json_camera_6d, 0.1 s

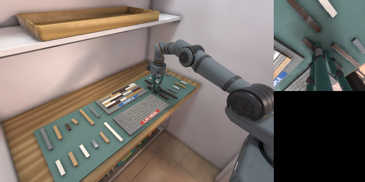R 130 -15 986, -4 80 60, 76 -36 53, 34. Camera 612, 4 -79 -61
{"arm": {"position": [0.130, -0.015, 0.986], "rotation": [-0.643, -0.483, 0.594, 0.765, -0.365, 0.532], "gripper": 0.034}}

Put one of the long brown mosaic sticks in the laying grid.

{"arm": {"position": [0.130, -0.014, 0.986], "rotation": [-0.643, -0.483, 0.594, 0.764, -0.364, 0.532], "gripper": 0.019}}
